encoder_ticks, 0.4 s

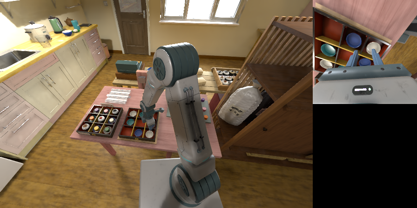R joints -21 30 6 128 -8 22 -76, 407 174 887, 0 1 -100, -94 -33 0, 42. Torso joints 561. Base. Camera 2 146 1570, 66 -4 -75, -5 -100 0
1811,2392,2122,3507,1961,2297,1187,42,561,0,0,2048

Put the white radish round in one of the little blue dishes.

1914,2384,2028,3524,2077,2287,1343,42,561,0,0,2048
